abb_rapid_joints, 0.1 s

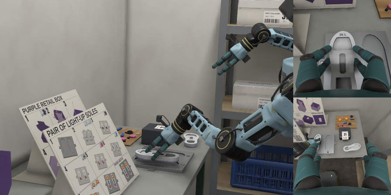R joints 76 123 -41 143 -77 65 -57, 370 -365 375, 71 -1 -70, -4 -100 -2, 112, tips 19 -66 131, 19 66 131, -19 66 131, -19 -66 131. L joints 41 -13 -55 66 -6 -74 143, 581 -105 57, 66 -5 -75, -8 -100 0, 50, tips 19 33 131, 19 -33 131, -19 -36 131, -19 36 131. Torso joints 716. Base. Camera 167 1458 592, 27 -94 -19, -96 -28 3
T_ROB_R: MoveAbsJ [76.0,123.0,-40.6,143.2,-77.0,65.3,-56.7], vmax, fine, tool0;
T_ROB_R: g_MoveTo 111.7;
T_ROB_R: Set_thumb [18.6,-65.9,131.2];
T_ROB_R: Set_index [18.6,65.7,131.2];
T_ROB_R: Set_middle [-18.6,65.7,131.2];
T_ROB_R: Set_ring [-18.6,-65.7,131.2];
T_ROB_L: MoveAbsJ [40.8,-12.7,-54.6,66.0,-6.2,-73.6,143.3], vmax, fine, tool0;
T_ROB_L: g_MoveTo 49.7;
T_ROB_L: Set_thumb [18.6,33.0,131.1];
T_ROB_L: Set_index [18.6,-32.9,131.1];
T_ROB_L: Set_middle [-18.6,-36.2,131.3];
T_ROB_L: Set_ring [-18.6,36.5,131.3];
Set_torso [716.0];
Set_base [0.0,0.0,0.0];

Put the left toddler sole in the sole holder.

T_ROB_R: MoveAbsJ [76.0,123.0,-40.6,143.2,-77.0,65.3,-56.6], vmax, fine, tool0;
T_ROB_L: MoveAbsJ [41.0,-13.5,-54.6,64.5,-7.0,-73.4,144.4], vmax, fine, tool0;
T_ROB_L: g_MoveTo 50.2;
T_ROB_L: Set_thumb [18.6,33.0,131.4];
T_ROB_L: Set_index [18.6,-33.6,131.4];
T_ROB_L: Set_middle [-18.6,5.2,117.3];
T_ROB_L: Set_ring [-18.6,-5.0,117.3];
Set_base [0.0,0.1,0.0];
